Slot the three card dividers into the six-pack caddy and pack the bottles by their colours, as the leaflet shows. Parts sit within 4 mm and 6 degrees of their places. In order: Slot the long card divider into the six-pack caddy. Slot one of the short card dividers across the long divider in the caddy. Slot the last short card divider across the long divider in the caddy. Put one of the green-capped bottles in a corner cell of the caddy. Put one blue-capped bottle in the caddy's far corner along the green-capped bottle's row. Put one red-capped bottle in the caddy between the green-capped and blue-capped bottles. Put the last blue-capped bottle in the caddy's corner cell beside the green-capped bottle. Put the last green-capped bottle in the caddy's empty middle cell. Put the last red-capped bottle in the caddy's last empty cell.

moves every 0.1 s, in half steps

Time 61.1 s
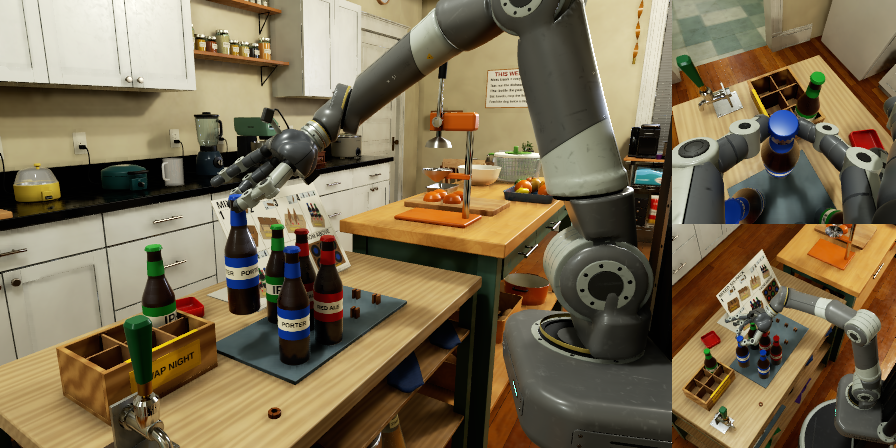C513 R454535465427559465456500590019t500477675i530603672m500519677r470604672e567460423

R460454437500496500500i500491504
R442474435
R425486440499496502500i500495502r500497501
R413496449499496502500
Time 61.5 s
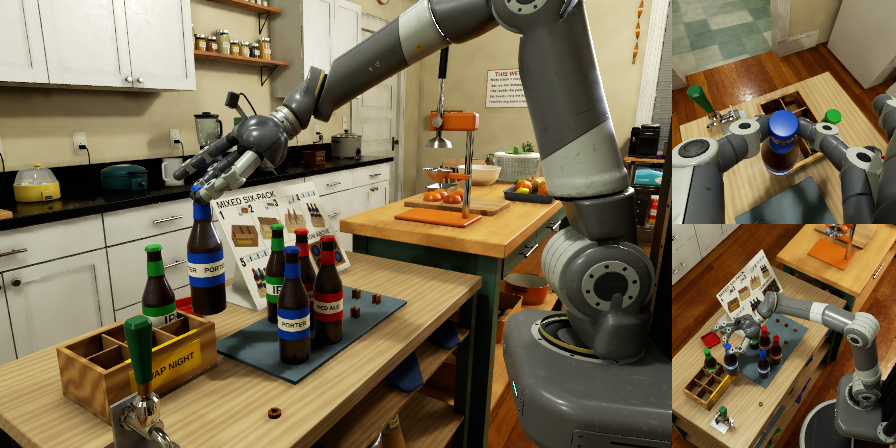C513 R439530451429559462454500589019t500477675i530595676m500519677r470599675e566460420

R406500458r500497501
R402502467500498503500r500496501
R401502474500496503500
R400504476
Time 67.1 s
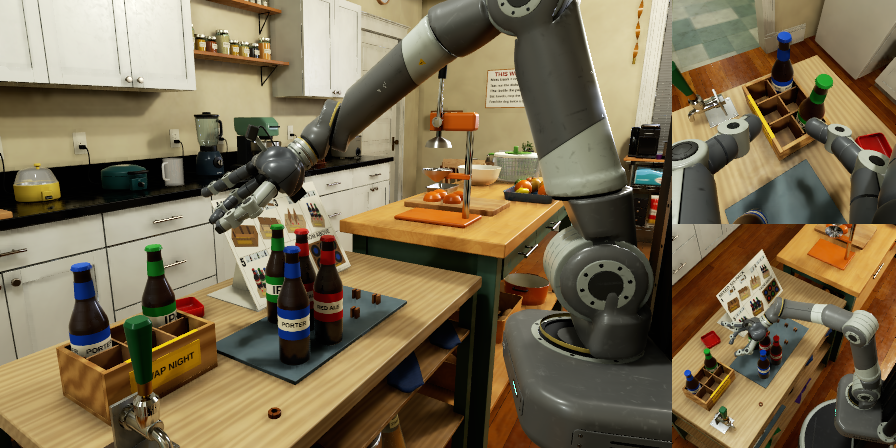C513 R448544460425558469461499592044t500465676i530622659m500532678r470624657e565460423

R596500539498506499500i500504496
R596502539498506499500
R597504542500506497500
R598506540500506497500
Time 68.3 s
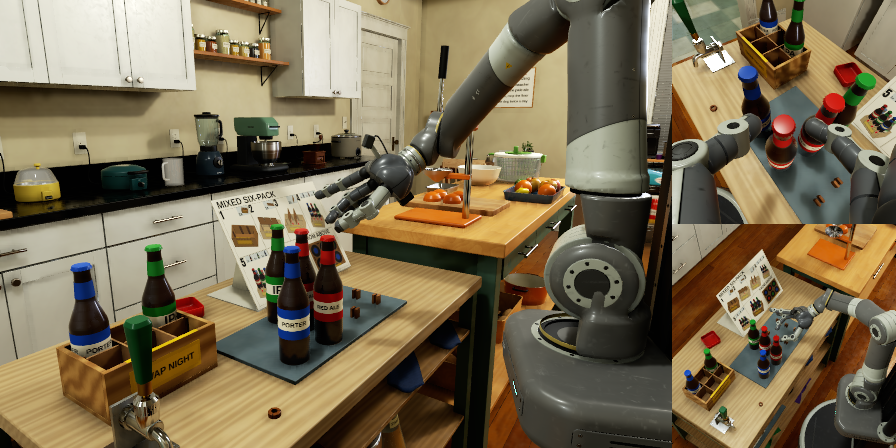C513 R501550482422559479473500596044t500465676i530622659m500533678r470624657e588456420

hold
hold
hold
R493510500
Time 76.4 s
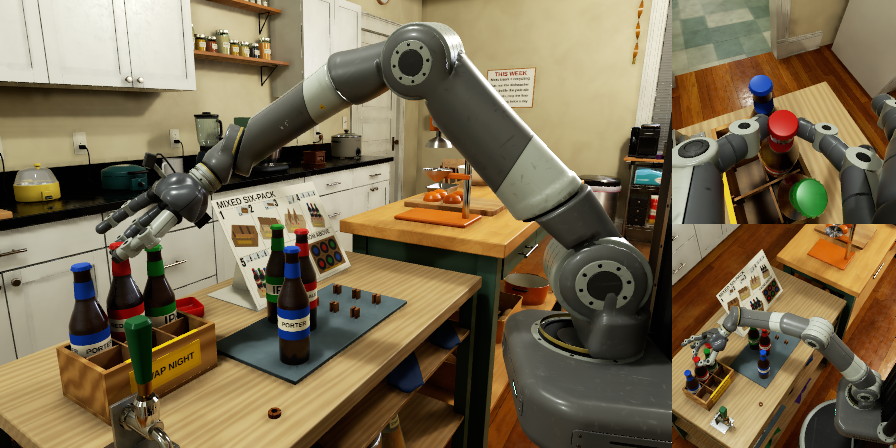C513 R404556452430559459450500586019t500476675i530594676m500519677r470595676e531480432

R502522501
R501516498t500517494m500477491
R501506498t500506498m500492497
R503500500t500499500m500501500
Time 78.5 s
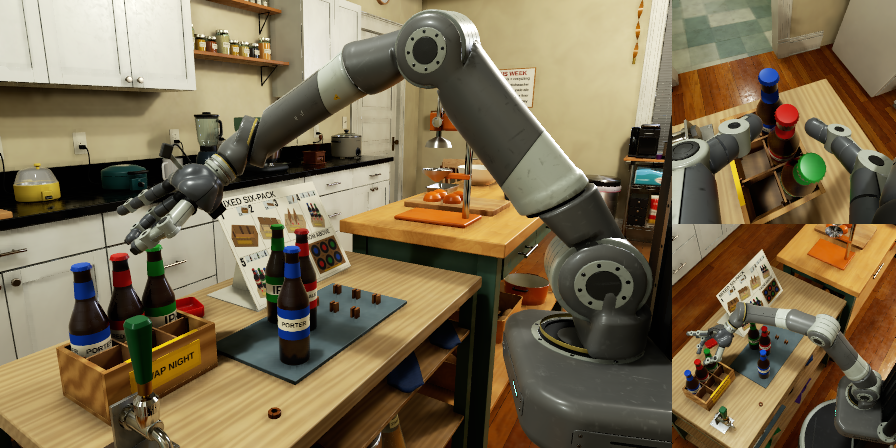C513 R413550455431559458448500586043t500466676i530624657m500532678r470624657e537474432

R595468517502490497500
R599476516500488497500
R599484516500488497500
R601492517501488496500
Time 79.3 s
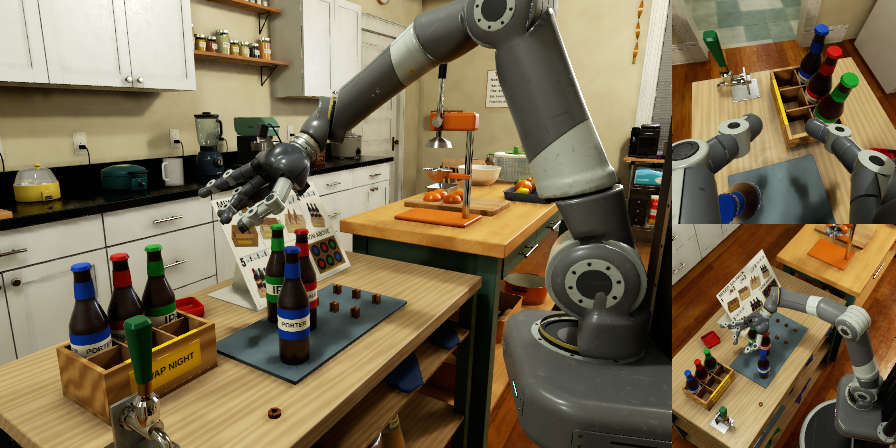C513 R457544462439562451436499577044t500465676i530623658m500533678r470624657e562462430

R601508517501488496500
R596510516501488496500
R589512513501488496500
R561520506
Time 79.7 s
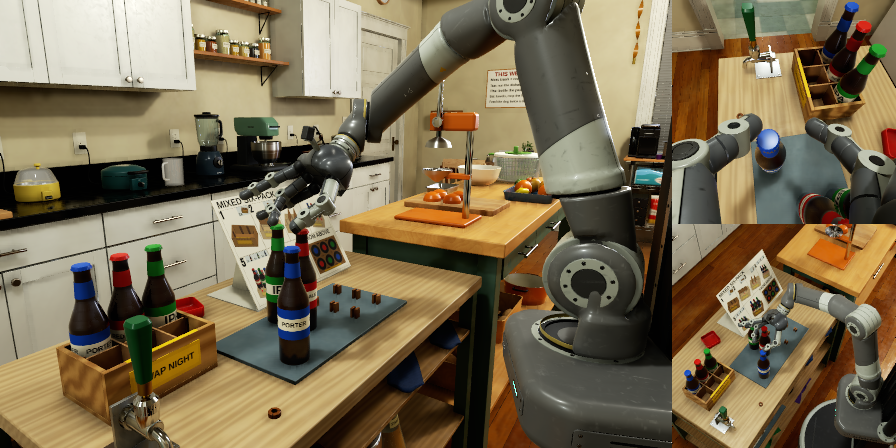C513 R478546465444564447431499572044t500465676i530625657m500533678r470624657e570460430

R530526500500494497500
R510520497
hold
hold
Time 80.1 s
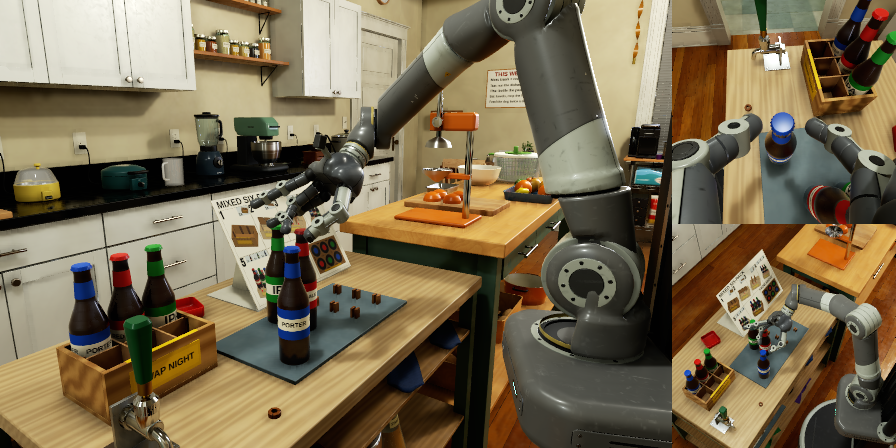C513 R482550465446564445429500570044t500465676i530625657m500533678r470624657e570460430

hold
R497510498
R493518492
R489526489
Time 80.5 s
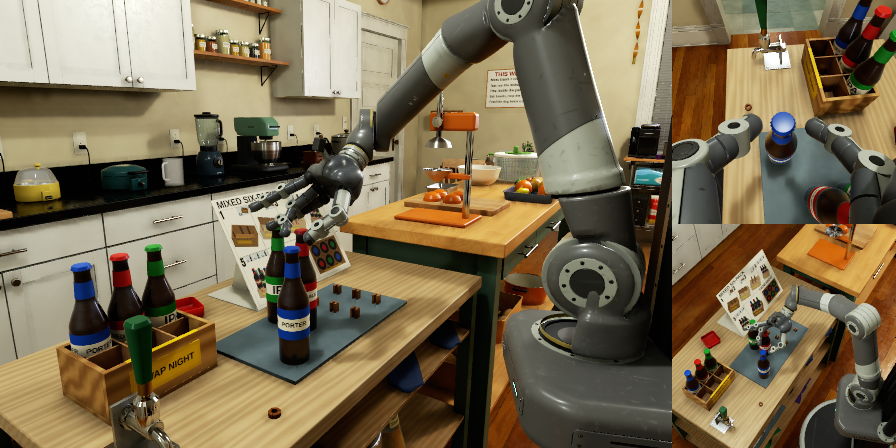C513 R482552464446564445429500570044t500465676i530625657m500533678r470624657e569460431

R485532486t500504500m500495500
R489532489t500505500
R493528492m500495500
R498520496t500505500m500495500
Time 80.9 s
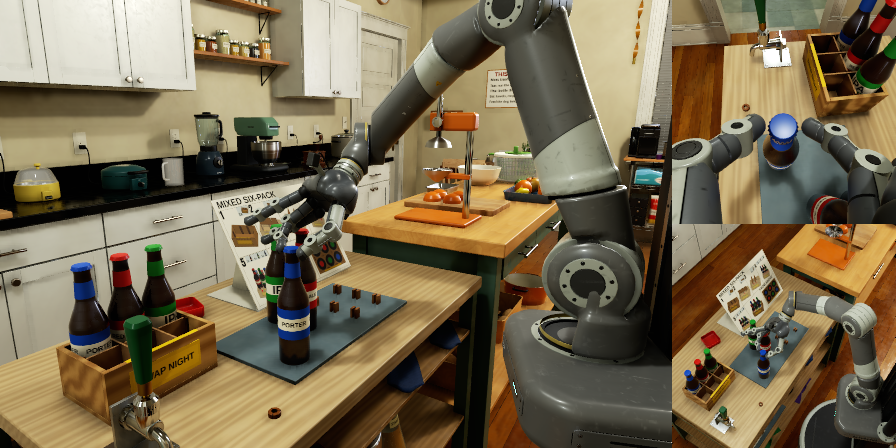C513 R479558462446564445429500570036t500469676i530625657m500528678r470624657e566462432

R500514500t500505500m500495500
R500508500m500495500
R500504500t500505500m500495500
Rt500505500m500495500
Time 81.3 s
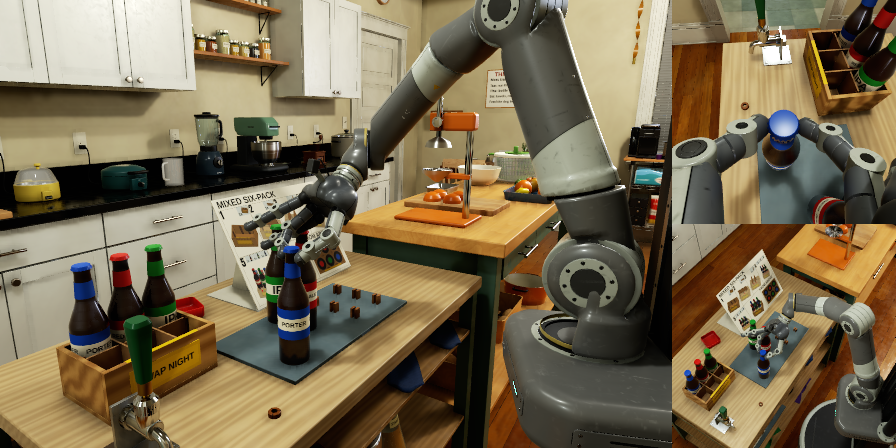C513 R479561462446564445429500570025t500474676i530625657m500523678r470624657e565462433

Rm500495500
Rt500503499i500499501m500494498
Rt500511496i500495505m500482493r500496503
Rt500519492i500493506m500471486r500493506
R500494500t500521491i500493506m500468484r500493506
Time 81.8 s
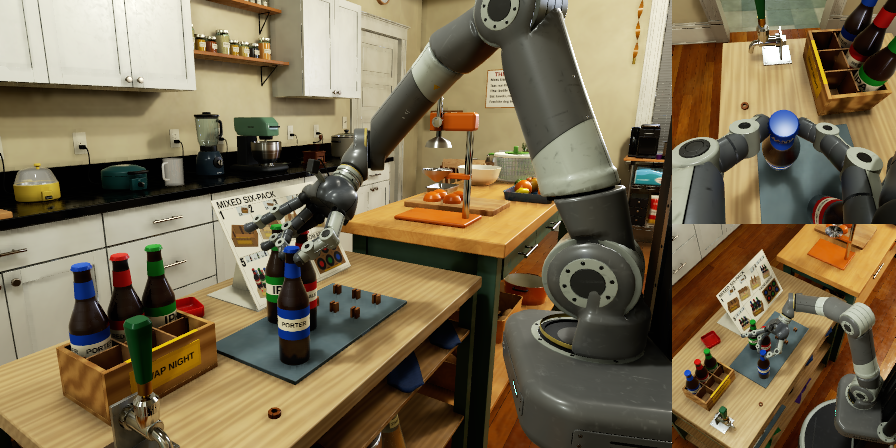C513 R479561462446564445429500570020t500476675i530621660m500520678r470621660e565462433

R500486500t500522491i500490508m500468484r500492506
R496470499500502500500i500493505r500492506
R491454498i500494504r500492506
R481440498500504500500t500521492r500492505
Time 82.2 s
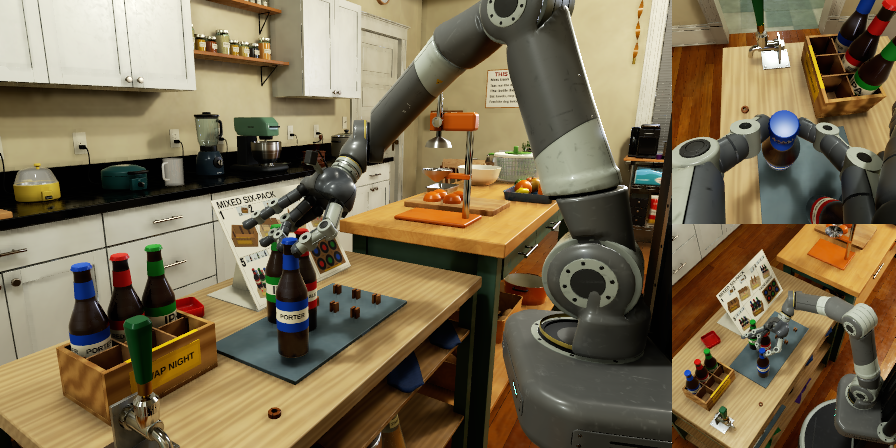C513 R478555462446564446429500571019t500477675i530610669m500520678r470612667e567461431

R467436497500508500500i500496503r500492505
R446438494500510500500i500495503r500493504
R430444492499512502500r500493504
R420450492499516502500i500499500r500494503
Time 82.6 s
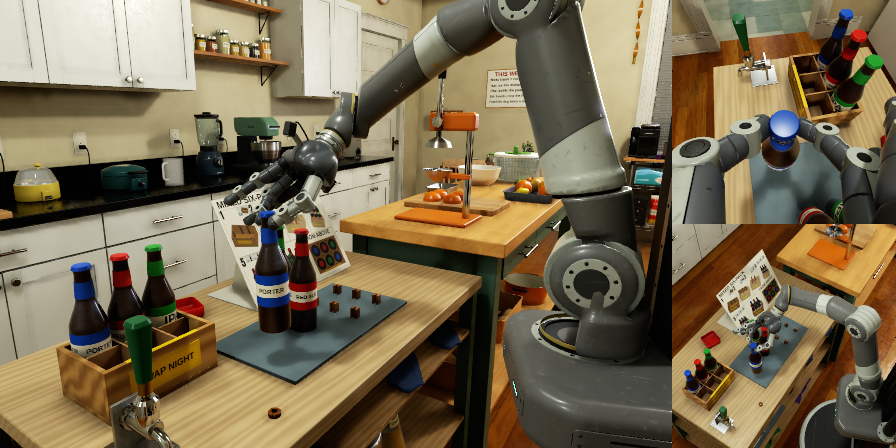C513 R467542461442565450435501576019t500477675i530604672m500520678r470603672e568460428

R417452489502518501500i500499501r500495502
R416456488502518501500i500497501r500496502
R412460490500518503500i500497502r500496502
R413472491500518503500i500500499r500496502
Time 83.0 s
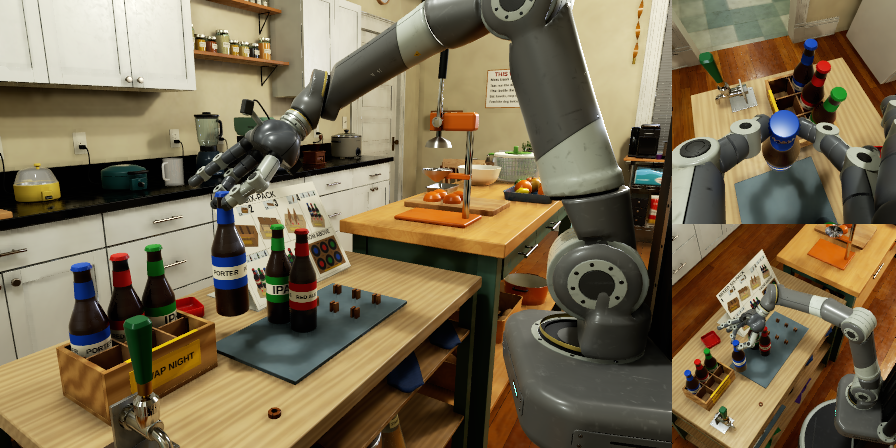C513 R447533458437565458445501583019t500477675i530602674m500520678r470597675e564461426

R416484491500518503500i500498500
R428500492500516503500e465510490
R441512495502514501500i500495502
R462520496502510501500i500494503
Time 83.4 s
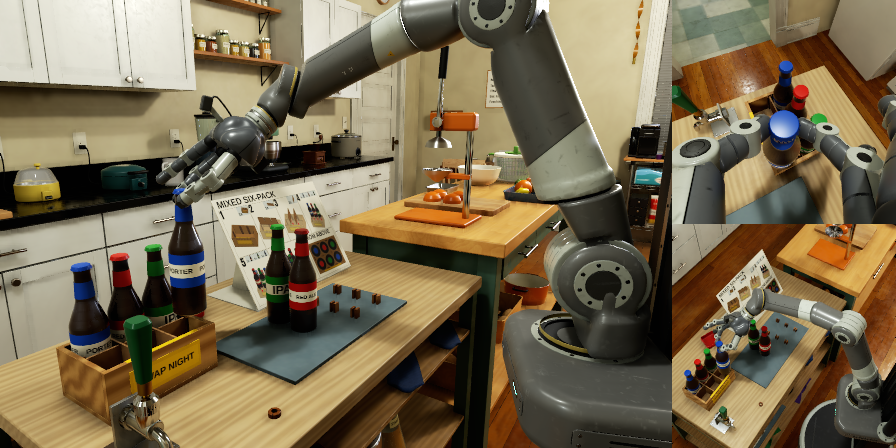C513 R431533457432565465454501589019t500477675i530599674m500520678r470595676e556464425

R481522498500506503500
R494518501500504503500
R499510502
R502502501
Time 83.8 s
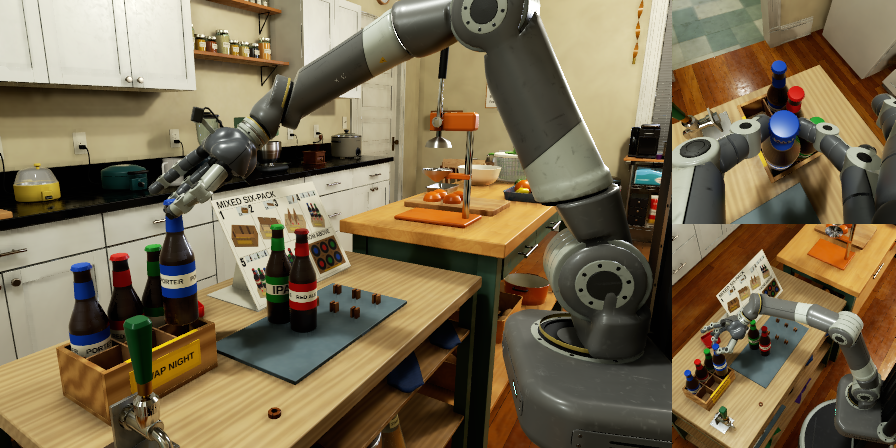C513 R428537456431564467457500590019t500477675i530595676m500520678r470595676e554464425

hold
hold
hold
hold
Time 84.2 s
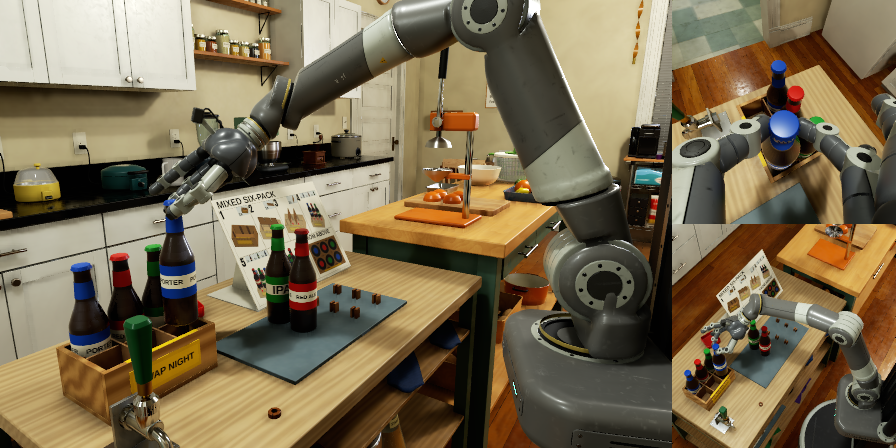C513 R428537457431564467457500590019t500477675i530595676m500520678r470595676e554464425

R501502498
R501506498
R501508498
R503508500
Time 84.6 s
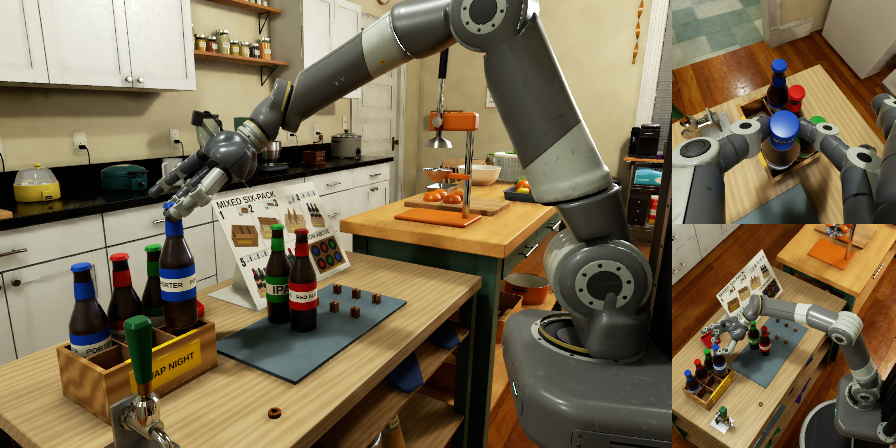C513 R428539456431564467457500590019t500477675i530595676m500520678r470595676e553464426

R503512500
R503516500
R502522501
R502528501
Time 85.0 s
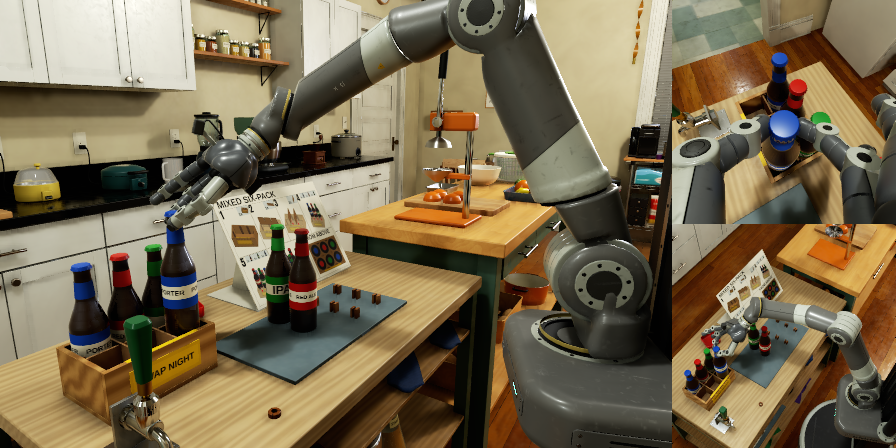C513 R428542456431564467457500590019t500477675i530595676m500520678r470595676e552465426

R503534500
R503538500
R502542501
R500542500
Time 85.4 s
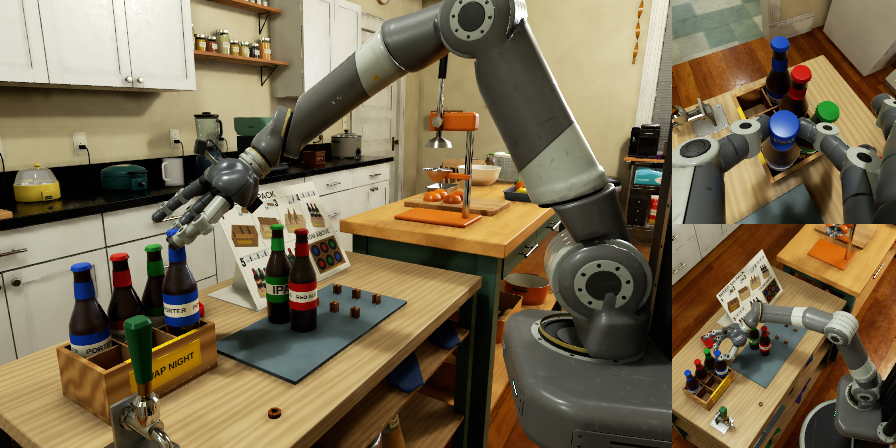C513 R428552456431564467457500590019t500477675i530595676m500520678r470595676e550466427

R500536500
R503528500
R503522500
R500516500t500516494m500475490
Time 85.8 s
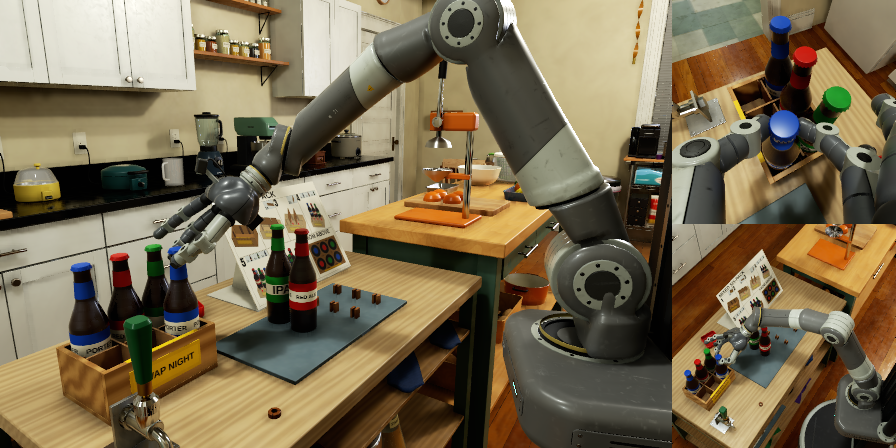C513 R428560456431564467457500590019t500477675i530595676m500520678r470595676e547468429

R500508500t500505498m500491497
R503502500t500499500m500501500
Rt500498500m500502500
Rt500497500m500503500
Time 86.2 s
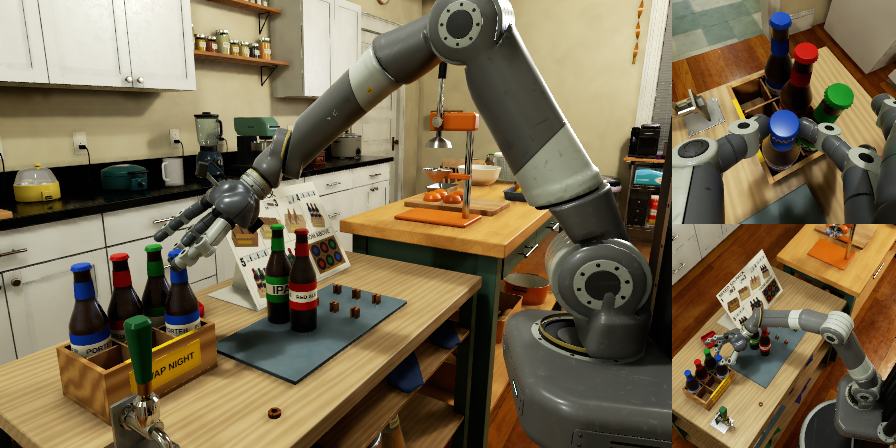C513 R428561456430564467457500590024t500475676i530595676m500522678r470595676e547468429

Rt500496500m500503500
Rt500491500i500515492m500509500r500515492
Rt500493500i500519489m500508500r500520488
Ri500523485r500521487
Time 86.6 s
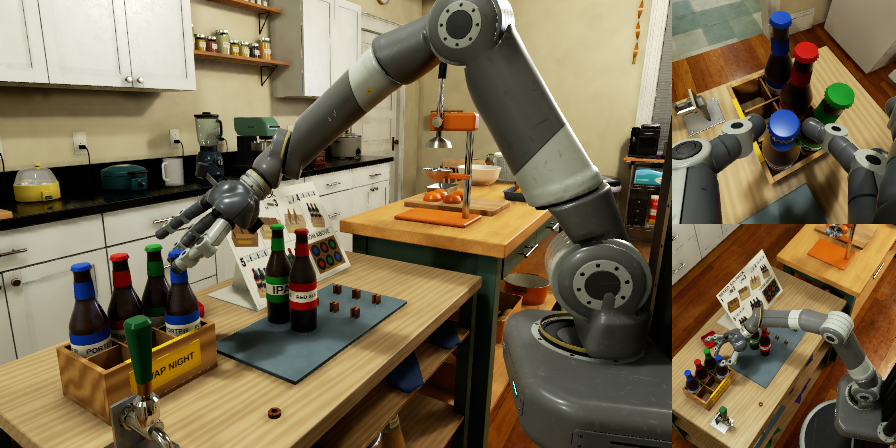C513 R428561456431564467457500590039t500468676i530609669m500530678r470609669e547468429

Ri500516489m500502500r500516489
R502494501i500511492r500511491
R509476505i500507495r500507494
R519458512500502500500t500498500m500502500
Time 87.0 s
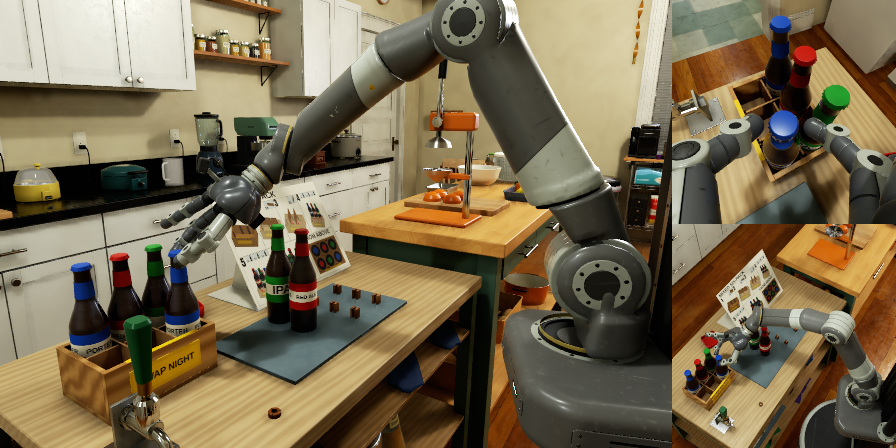C513 R429559456431564467457500590041t500467676i530623659m500531678r470620661e548468429

R535452527501510498500i500502498r500505496
R548460539500520497500m500501500
R553474549500526497500
R554488554501530496500i500503497
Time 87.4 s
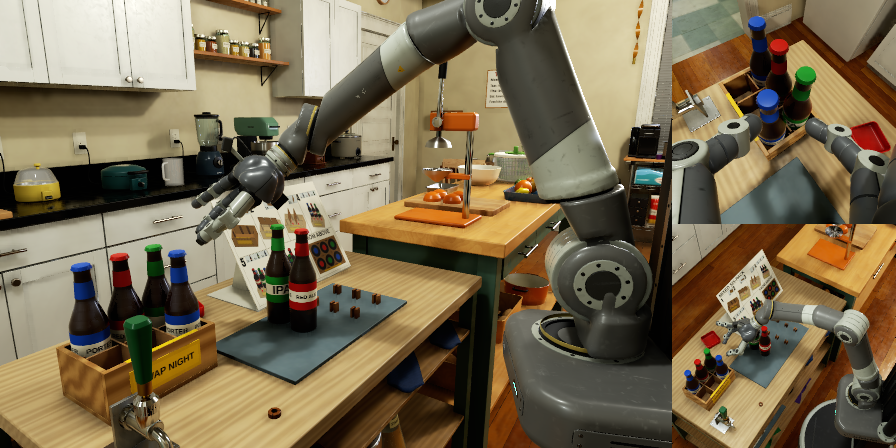C513 R438550465427565477470500595044t500465676i530622659m500533678r470624657e558463426

R553494556501532496500
R553492556501534496500
R555492557501534496500i500504496
R555494557501532496500
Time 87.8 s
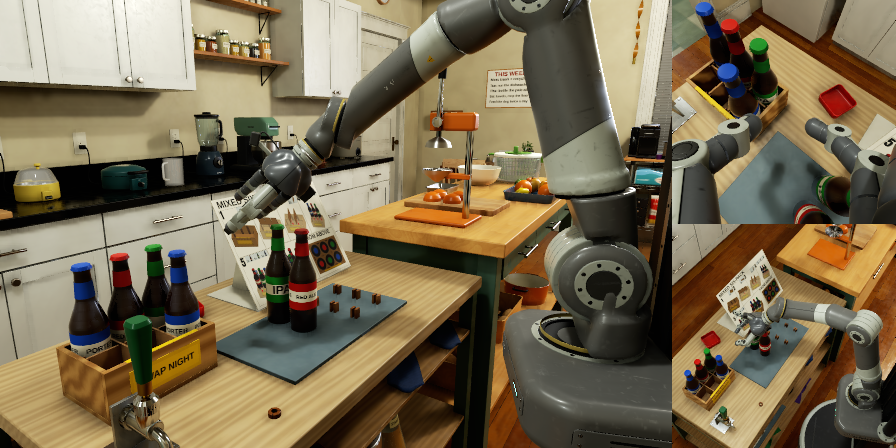C513 R452549480426567498498501600044t500465676i530622659m500533678r470625657e569459422

R555494557501532496500
R553494556501534496500
R553494556501534496500
R553494556501532496500
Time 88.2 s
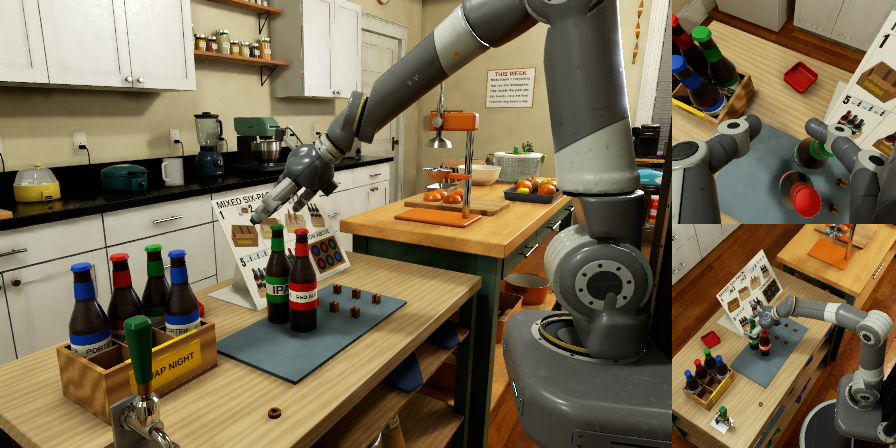C513 R464547493430569517524500597044t500465676i530622659m500533678r470625657e577457420

R550494553501532496500
R542496550500528497500
R525510537500520497500
R509522522500512497500
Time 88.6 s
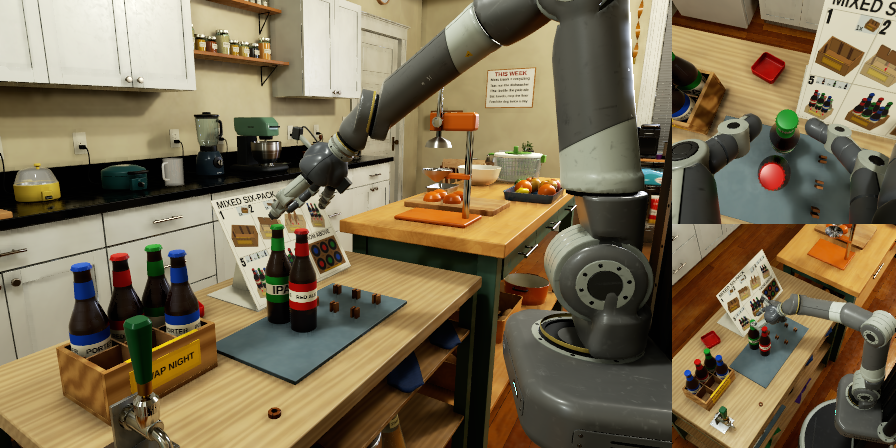C513 R472548502435570529541500591044t500465676i530622659m500533678r470625657e580457419

R500516510
hold
R500500500
hold
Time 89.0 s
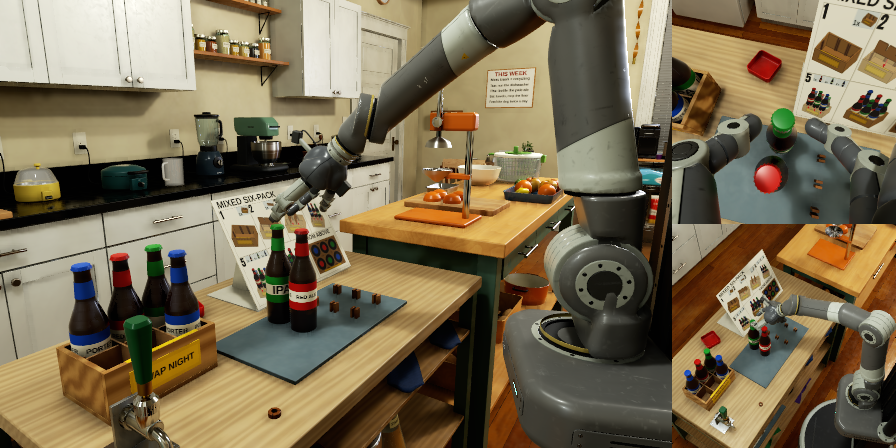C513 R472549503436571529542500591044t500465676i530622659m500533678r470625657e579457420

hold
R500502500
R496508502
R491518505
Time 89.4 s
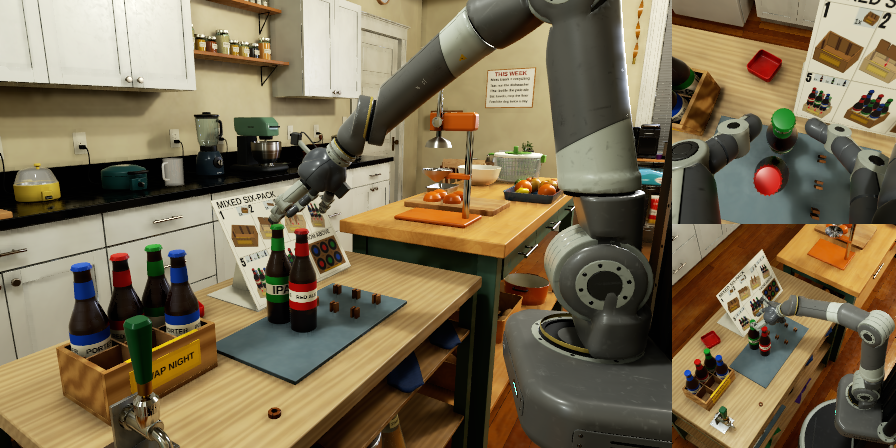C513 R471550503436571529542500591044t500465676i530622659m500532678r470625657e578457420

R484526508
R484530508t500504500i500503497m500495500
R488530506t500505500
R492528504m500495500
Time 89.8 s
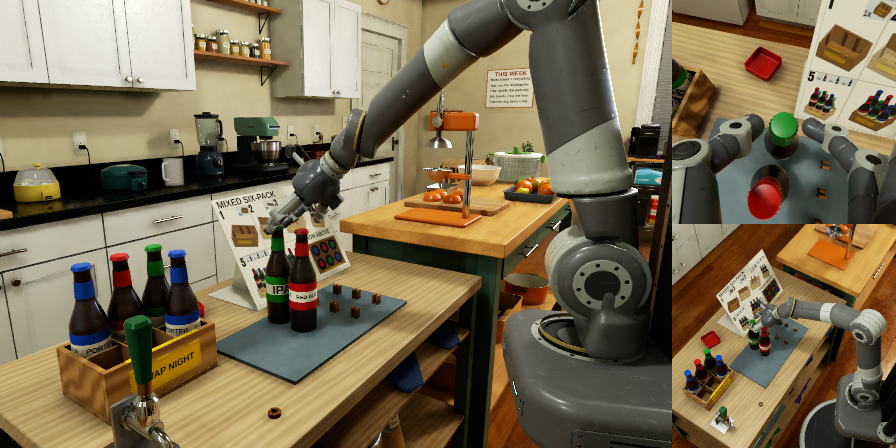C513 R468557505436571529542500591037t500468676i530621660m500529678r470625657e572458422

R496520502t500504500i500503497m500495500
R500514500t500504500m500495500
R501508498t500504500m500495500
R500506500t500504500m500495500
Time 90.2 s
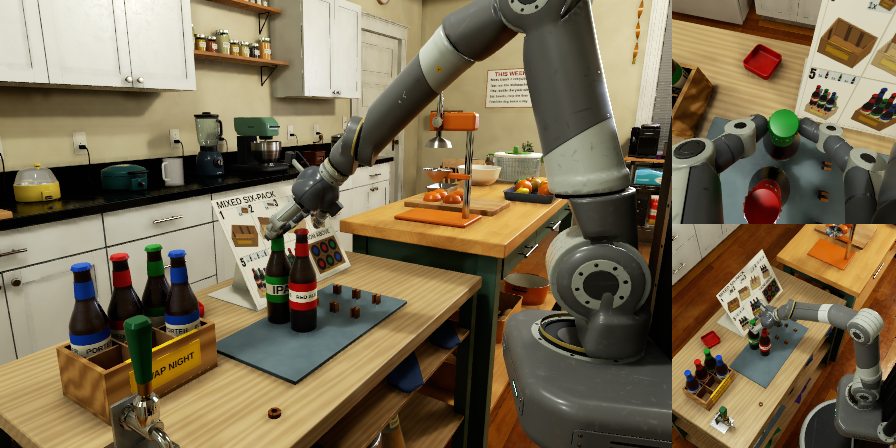C513 R468560505436571529542500591029t500472676i530621661m500524678r470625657e570459424

Rt500504500m500495500
R500500500t500504500m500495500
Rt500499500m500498499
Rt500507498i500502498m500487495r500497503
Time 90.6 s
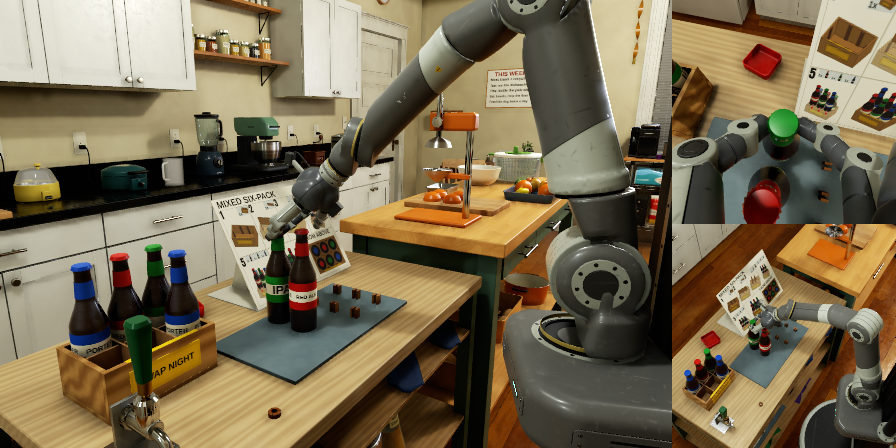C513 R468561505436571530542500591024t500474676i530621661m500521679r470625657e570459424

Rt500515494i500499501m500475489r500494506
R500492500t500522491i500495504m500468484r500493506
R500484500i500493505m500469485r500492506
R498466499t500521492i500492506m500469485r500492506
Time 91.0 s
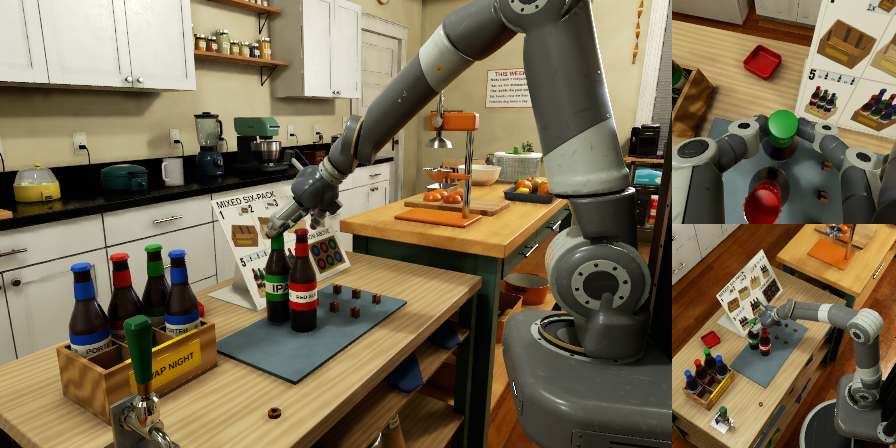C513 R468559505436571529542500591020t500476675i530614666m500519678r470617664e570459423

R496448495i500492506r500492506
R494428488500502500500i500492505r500492505
R489416481500504500500i500495503r500492505
R484410475500506500500i500498501r500492505
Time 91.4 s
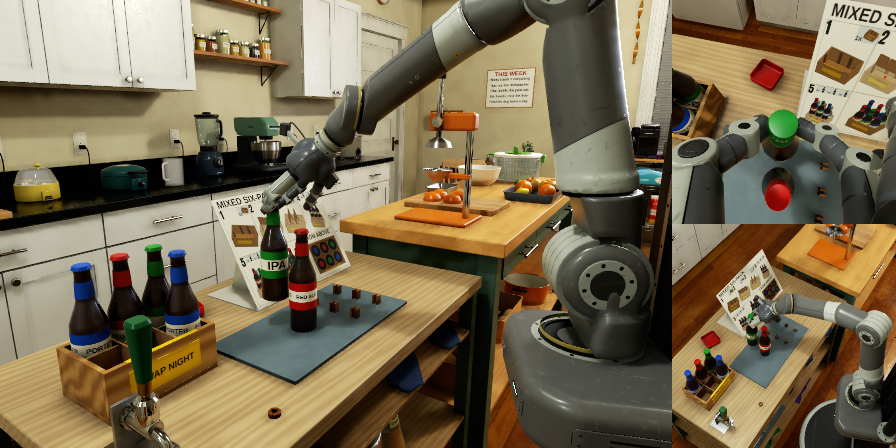C513 R466545503436571530543500590020t500476675i530606671m500519678r470608669e576457420

R476410469500508500500i500496502r500492505
R472408464500508500500r500492504
R470404460500508500500
R469404458502510501500i500496502
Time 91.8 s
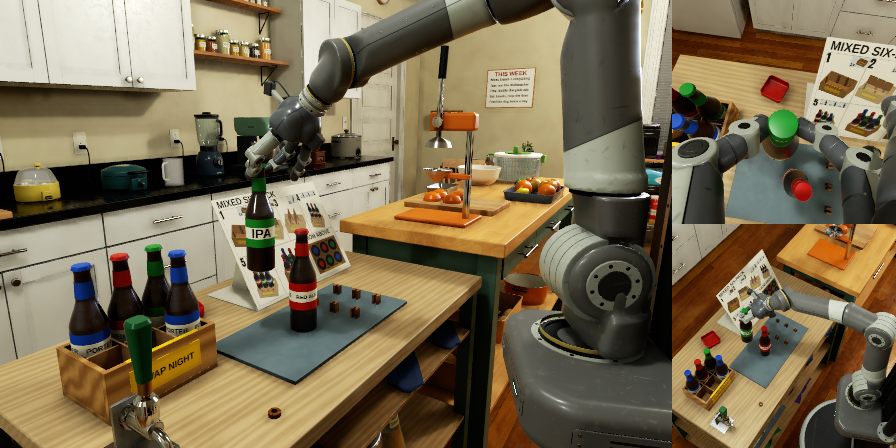C513 R459523494439571535549500587020t500476675i530602673m500519678r470598675e583456417

R467406457502510501500i500496502r500496502
R465408453500510500500
R463412449500510500500i500497501
R457420444500510500500
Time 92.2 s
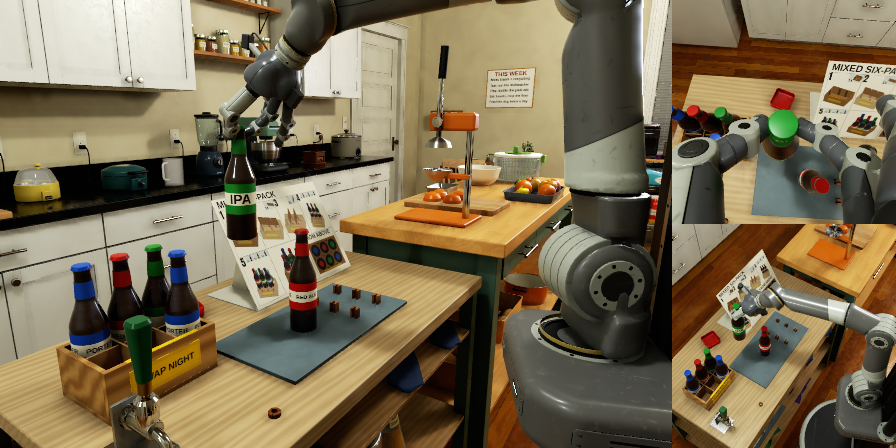C513 R452503484441571540556500583020t500476675i530598675m500519678r470595676e583456416

R452430438500512500500i500497501
R448442430500514500500
R444454425500514500500
R440468421502514501500
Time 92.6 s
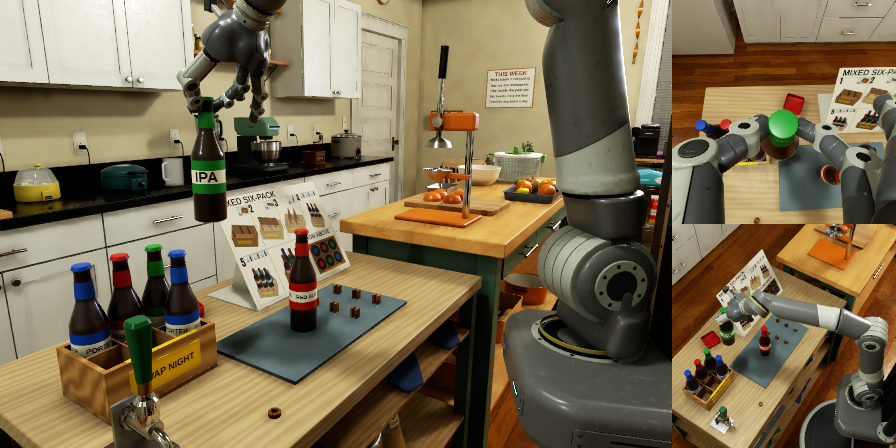C513 R441493470446571544564500577020t500476675i530596676m500519678r470595677e573457414

R438482417502516501500
R438498417500516500500
R440512421500514500500
R445532430502514501500
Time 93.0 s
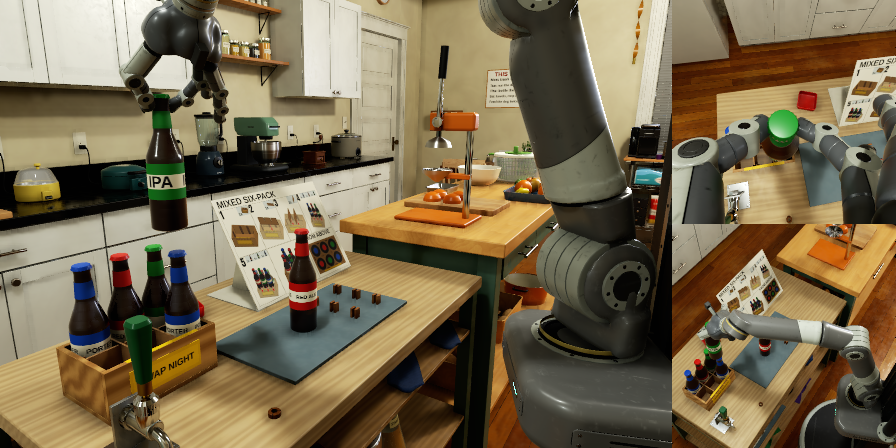C513 R428492452452571551572500569020t500476675i530596676m500519678r470595677e558462408

R454550439502514501500
R467570452502512501500
R477584467500510500500
R489592481500508500500
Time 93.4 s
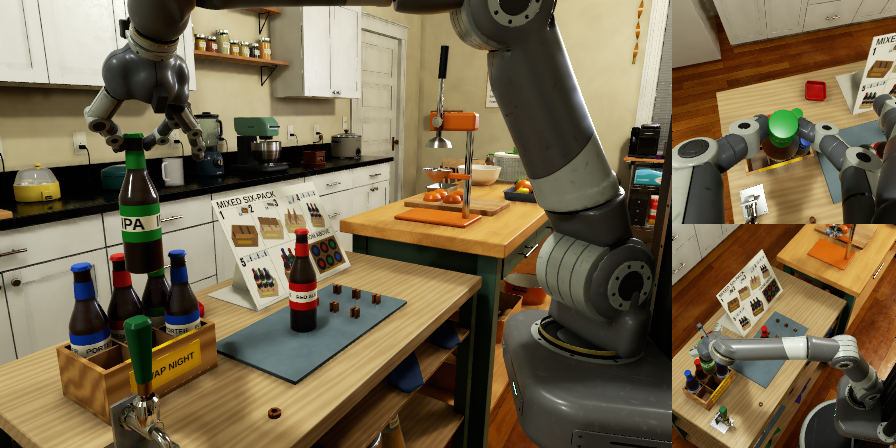C513 R419508441457571556579500561020t500476675i530596676m500519678r470595677e548466403

R495596491500506500500e489508481
R498592496
R501586498500502500500
R504568501
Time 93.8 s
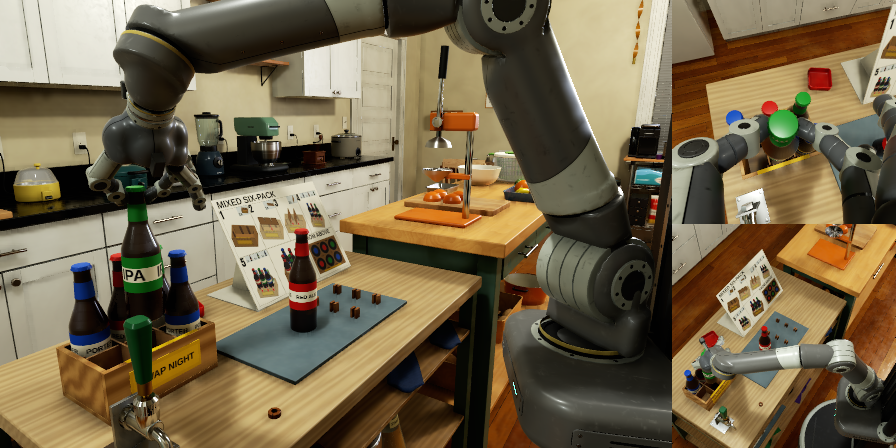C513 R418531440459571557581500558020t500476675i530596676m500519678r470595677e545468399

R503550500500502500500
R503528500
R501514498
R503504500
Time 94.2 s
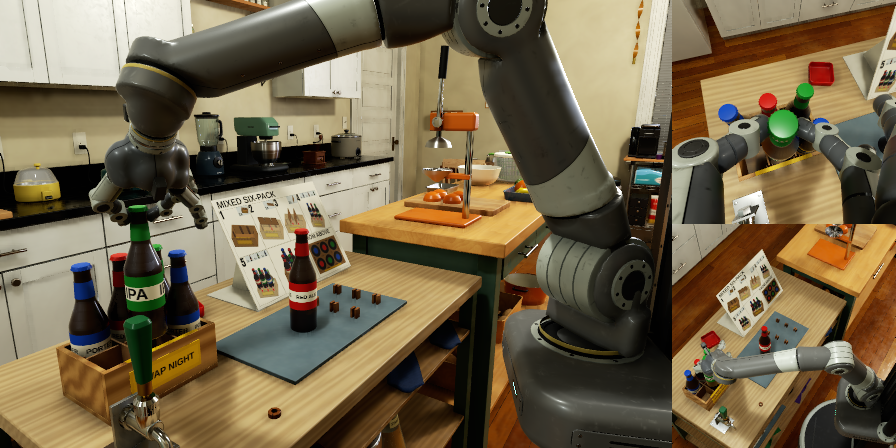C513 R418537440459571558582500558020t500476675i530596676m500519678r470595677e544469399

hold
hold
hold
hold
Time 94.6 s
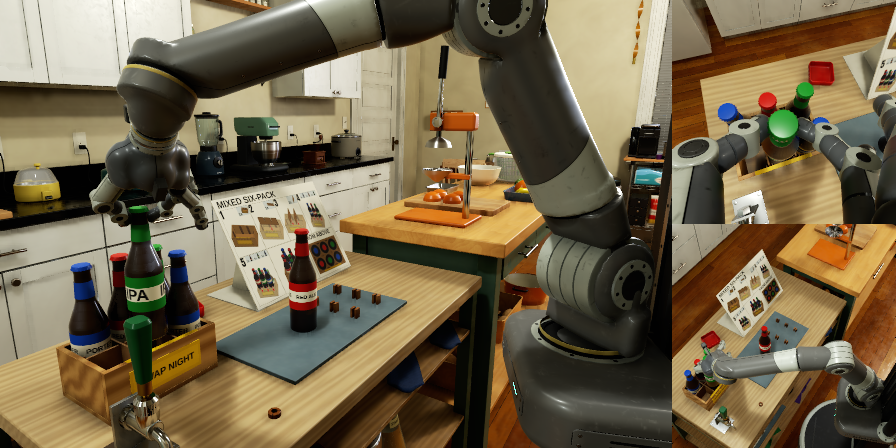C513 R419537440459571558582500558020t500476675i530596676m500519678r470595677e544469399

hold
R501494498
hold
hold
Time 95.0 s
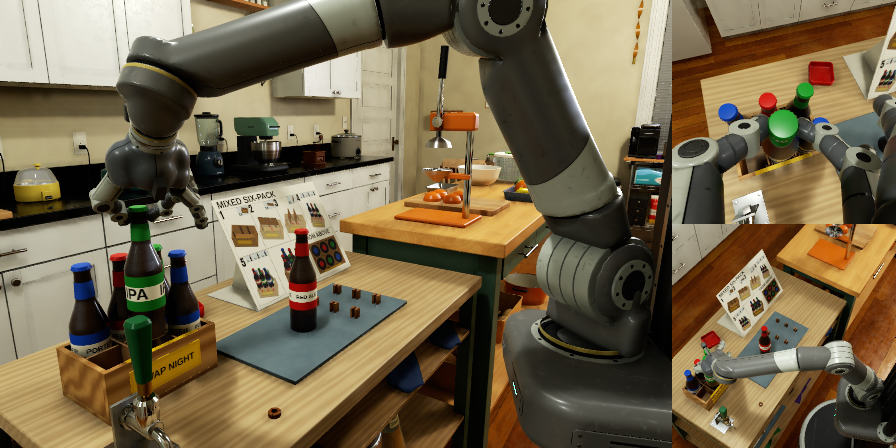C513 R419537440459571558582500558020t500476675i530596676m500519678r470595677e544469399

hold
R502500501
R502504501
R503508502
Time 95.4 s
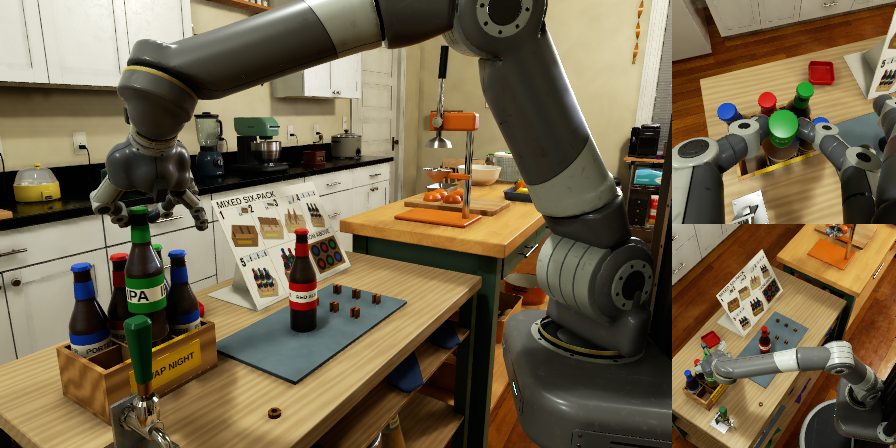C513 R419538440459571558582500558020t500476675i530596676m500519678r470595677e544469399

R502508501
R503510500
R503516500
R501522498
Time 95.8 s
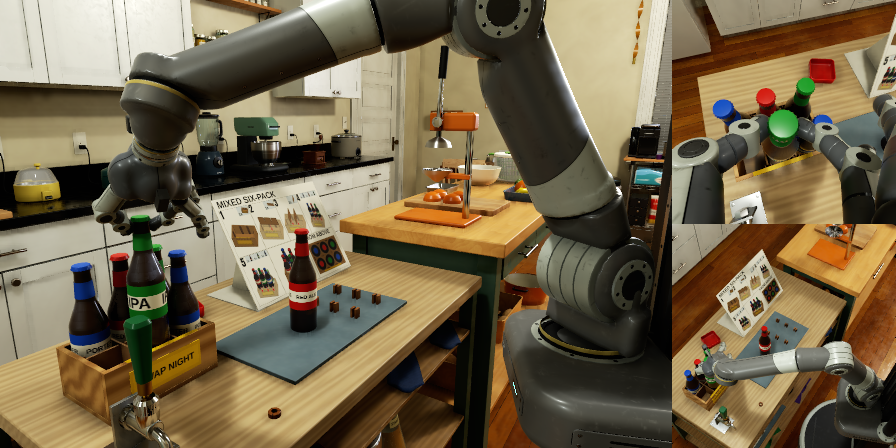C513 R419542441460571558582500558020t500476675i530596676m500519678r470595677e543469398

R500526500
R501532498
R503538500
R501542498
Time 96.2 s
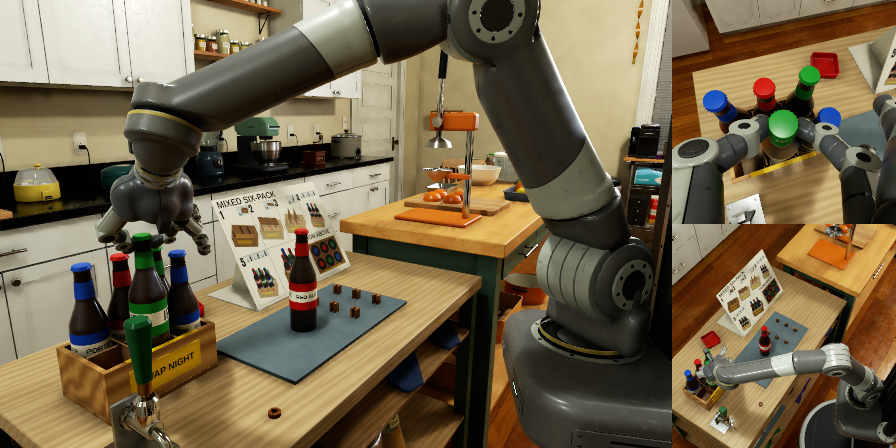C513 R419550441460571558582500558020t500476675i530596676m500519678r470595677e541471397

R501542498
R503536500
R502528501
R502522501
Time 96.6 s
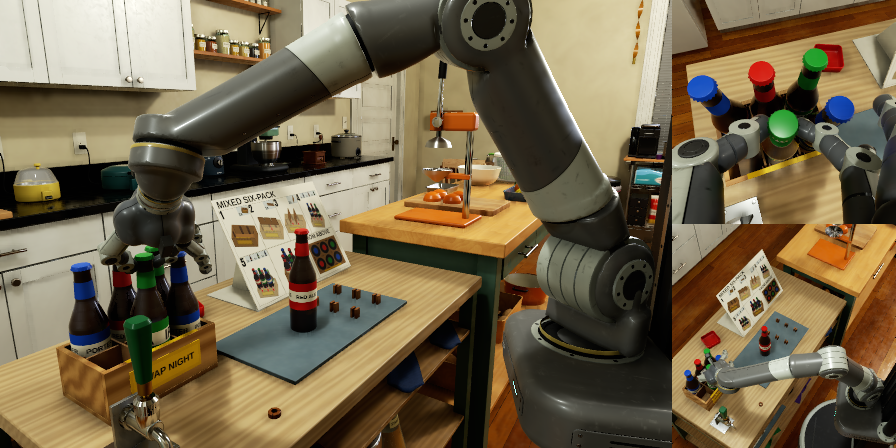C513 R419558441459571558582500558020t500476675i530596676m500519678r470595677e539472396

R500516500t500516494i500499500m500476489
R501506498t500505498m500491497
R503500500t500499500i500501500m500501500
Rt500498500i500501500m500502500
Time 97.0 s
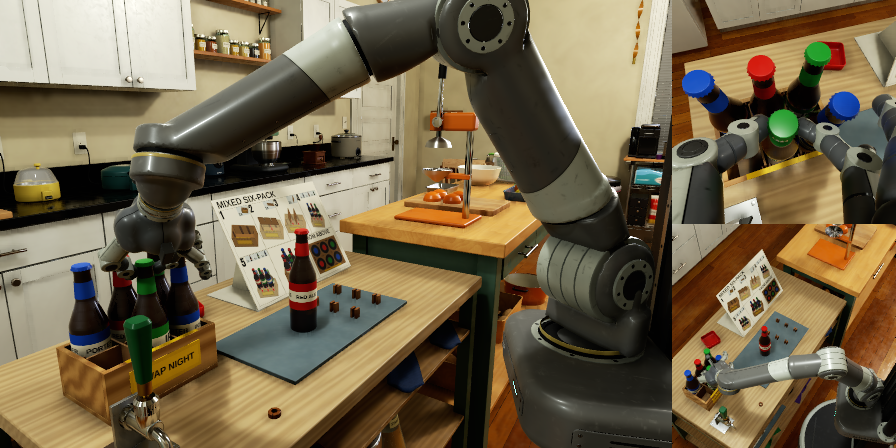C513 R419560441459571558582500558023t500475675i530596676m500521678r470595677e538473396

Rt500497500m500503500
Rt500496500m500503500
Rt500491500i500514492m500509500r500515492
Rt500491500i500517490r500520488
